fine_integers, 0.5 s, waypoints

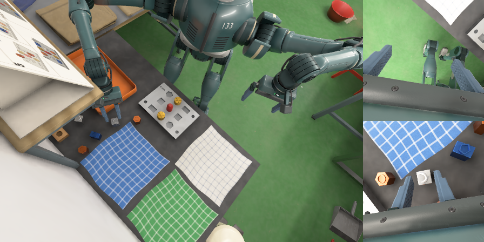R 552 -236 61, 39 31 -87, 62 -78 0, 38. L 356 270 237, 0 0 -100, 0 -100 0, 110. Base. Camera 769 13 800, -39 2 -92, -33 93 16
55216,-23601,6107,-27208,-9481,-7290,3802,35635,26968,23717,31410,6,4,11000,0,0,0

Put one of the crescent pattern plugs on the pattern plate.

55523,-23273,2677,-27334,-9240,-7313,3802,35630,26973,23716,31411,4,3,11000,-5,-3,0
